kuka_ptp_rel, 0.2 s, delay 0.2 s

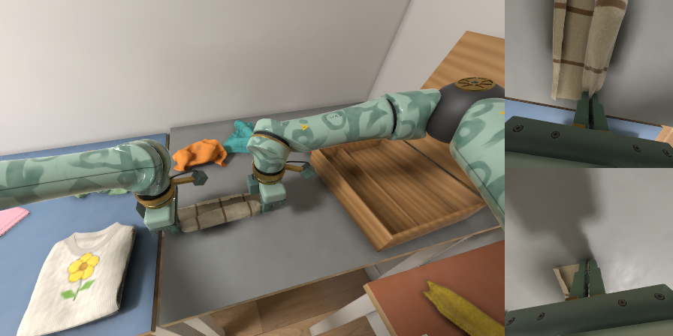R joints 105 33 -106 110 -120 89 142, 472 -126 15, 0 0 -100, -100 2 0, 4. L joints 100 30 -100 108 113 -96 18, 468 99 16, -1 0 -100, -100 1 1, 4. Torso joints 222. Base. Head -14 46. Camera 196 -20 456, 68 -17 -72, -25 -97 0

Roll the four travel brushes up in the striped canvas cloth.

R: PTP_REL {A1 0.64, A2 0.15, A3 0.30, A4 0.63, A5 0.34, A6 0.60, A7 0.08}
R: GRIP(5.4)
L: PTP_REL {A1 0.79, A2 -0.03, A3 0.10, A4 0.41, A5 0.90, A6 -0.38, A7 0.46}
L: GRIP(0.0)
